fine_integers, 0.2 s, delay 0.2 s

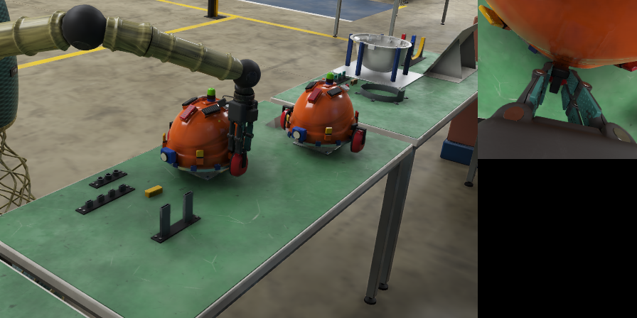R 969 -220 129, -3 -2 -100, 65 76 -4, 28. Base. Camera 949 -1878 875, 1 90 -43, 100 1 5
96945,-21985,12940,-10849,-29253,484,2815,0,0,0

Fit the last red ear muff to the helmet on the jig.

96907,-21953,11836,-10928,-29363,612,22,-1,0,5
